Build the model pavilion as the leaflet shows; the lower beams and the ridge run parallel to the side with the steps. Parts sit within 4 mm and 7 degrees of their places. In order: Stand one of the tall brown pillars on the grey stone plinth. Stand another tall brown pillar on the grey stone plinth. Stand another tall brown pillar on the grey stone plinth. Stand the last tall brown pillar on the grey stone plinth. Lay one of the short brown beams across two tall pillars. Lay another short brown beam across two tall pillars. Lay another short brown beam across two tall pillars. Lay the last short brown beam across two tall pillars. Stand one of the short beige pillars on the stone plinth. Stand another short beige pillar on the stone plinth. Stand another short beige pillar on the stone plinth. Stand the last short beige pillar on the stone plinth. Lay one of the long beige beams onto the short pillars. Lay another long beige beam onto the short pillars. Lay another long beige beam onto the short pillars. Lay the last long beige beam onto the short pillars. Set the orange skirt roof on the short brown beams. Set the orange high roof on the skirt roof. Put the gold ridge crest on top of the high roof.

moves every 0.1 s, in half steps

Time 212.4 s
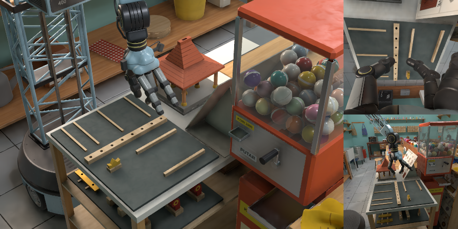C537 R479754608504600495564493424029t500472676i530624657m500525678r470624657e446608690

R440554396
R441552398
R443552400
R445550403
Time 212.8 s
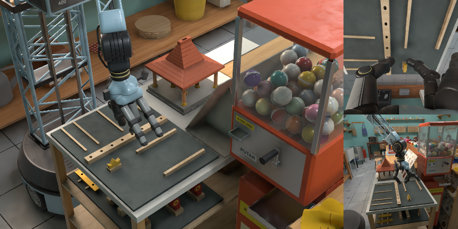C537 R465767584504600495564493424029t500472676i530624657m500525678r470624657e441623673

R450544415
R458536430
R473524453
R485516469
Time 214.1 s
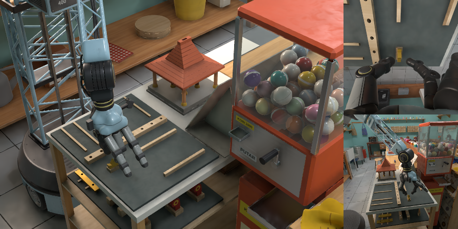C537 R455777566505600494564492423028t500473676i530624657m500525678r470624657e435637660

R500552502t500501500i500501500m500499500r500501500
R500540502t500503500i500499501m500496499r500498502
R498520502t500500501i500502498m500503501r500501499
R498508500i500501499
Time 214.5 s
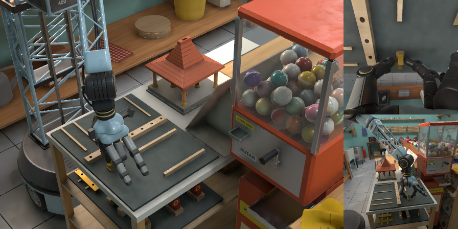C537 R455786566505600494564493423023t500475676i530624658m500522677r470621660e436643658

Rr500504496
hold
Rt500502500m500499500r500503497
R500500500t500506500m500495500
R500502500
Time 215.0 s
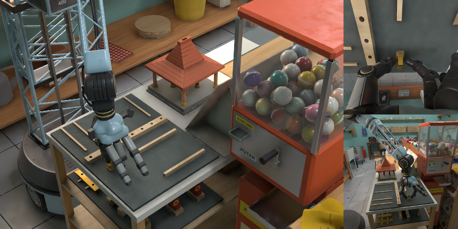C537 R455786566505600494564492423022t500476676i530624657m500522678r470621660e435643658

Rt500506500m500495500
Rt500506500m500495500
Rt500501500m500495500
Rm500495500
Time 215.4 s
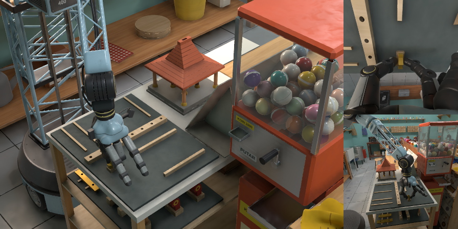C537 R455786566505600494564492423011t500481676i530624657m500515678r470621660e435643658

Rt500499499m500495500
Rm500495500
Rt500506498i500500501m500495498r500503497
R500498500t500508497i500496503m500493496r500501499
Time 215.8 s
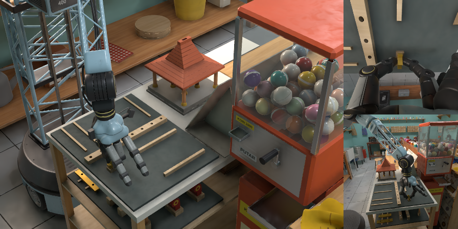C537 R455786566505600494564492423009t500481676i530625657m500513678r470621661e436643658

R500484502t500509498i500494505m500491496r500499500
R503466506t500508498i500493506m500490496r500499501e506476515
R515450527i500495504m500489495r500499501e513454531
R530444553t500508497i500493505m500487494e519438544
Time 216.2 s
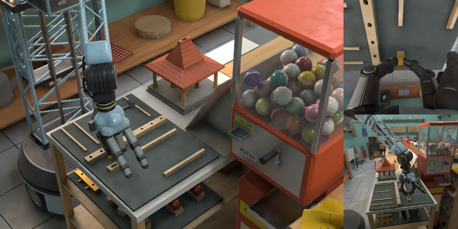C537 R457779570505600494564492423007t500482676i530617663m500513678r470617663e437638661

R547438579t500509497i500493505m500486494r500499501e527422561
R555438597t500510496i500493505m500485493r500498501e530420571
R562440604t500511496i500494504m500484493r500498502e531420577
R560442606m500483492r500498501e529426581
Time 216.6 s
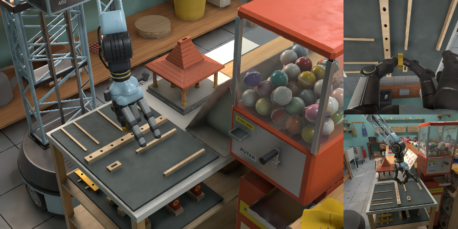C537 R469766590505600493564491423006t500483676i530609669m500513678r470615665e442621675

R560440604t500512495i500496502m500481491r500495503e527430584
R560440604
R562440604t500513494i500496502m500479490r500493504
R562442606502498500500t500514495i500497502m500478490r500493504
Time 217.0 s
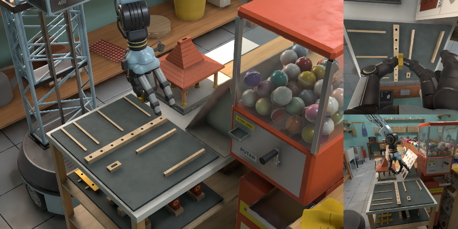C537 R481753613505600493564491423006t500483675i530605671m500513678r470608669e447606693

R562440604t500514494i500496502m500477489r500492505
R560440604t500515494i500496502m500476488r500494504
R562440604t500516493i500496502m500475487r500495503
R562442604
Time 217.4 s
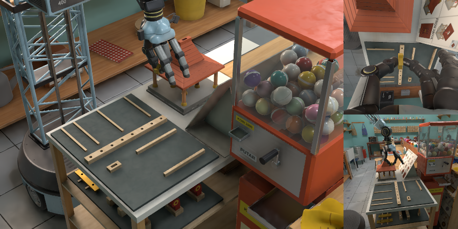C537 R494740635506600493564491424006t500483675i530600673m500512677r470601674e447595712

R560442604t500517492i500497502m500473486r500497501
R559440602502498502500t500518492i500497502m500472485r500497501
R559442602i500496502r500496502e495470579
R559446600
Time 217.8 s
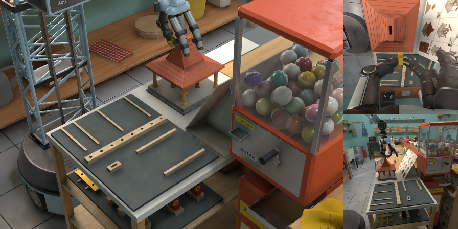C537 R507728657505600494565492424005t500484675i530596675m500512677r470597675e446587729

R552460589
R542474572
R527498545
R515514525
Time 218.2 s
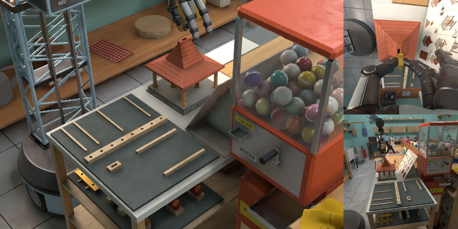C537 R514724670505600494565492424005t500484675i530596676m500512677r470596676e445584738

R505516510
R502508502
hold
hold
hold
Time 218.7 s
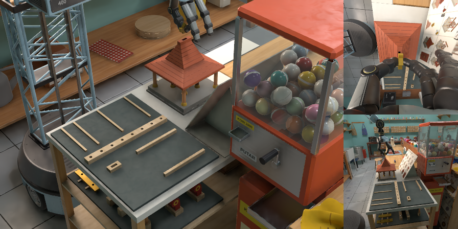C537 R515726671505600494565492424005t500484675i530596676m500512677r470596676e446585738

hold
hold
R498514500
R498526502
R500530502
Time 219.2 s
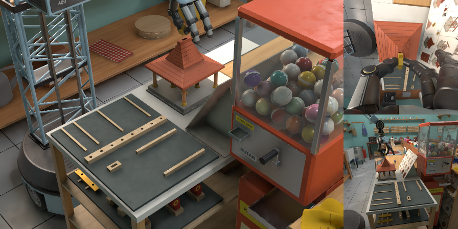C537 R515728671505600494565492424005t500484675i530596676m500512677r470596676e447585737

R500524500
R498520500
R498518500
hold
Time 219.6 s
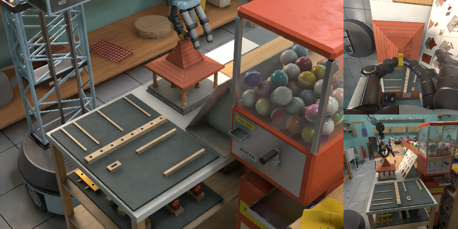C537 R515734671505600494565492424005t500484675i530596676m500512677r470596676e450587736

R500504500
hold
hold
R500502500t500513495m500478490r500499500
R500506500t500504498m500492497
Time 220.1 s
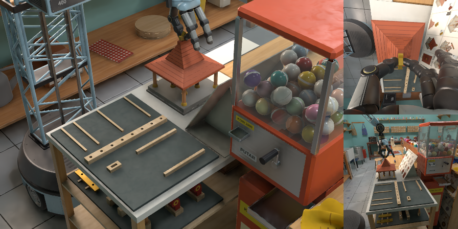C537 R515734671505600494565492424006t500484675i530596676m500513677r470595676e450587736

Rt500499500m500501500r500501500
Rr500501500
hold
Rt500499500m500500499
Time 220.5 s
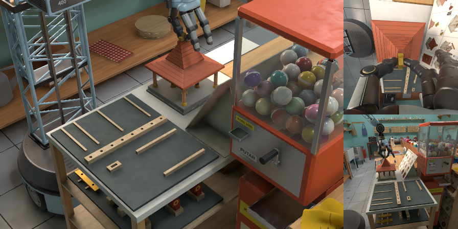C537 R515735671505600494565492424010t500482676i530596676m500515678r470596676e450588735

Rt500497500m500502500
Rt500492500i500510495m500508500r500509495
Ri500517491m500508500r500517490
Rt500496500i500517490m500505500r500520487
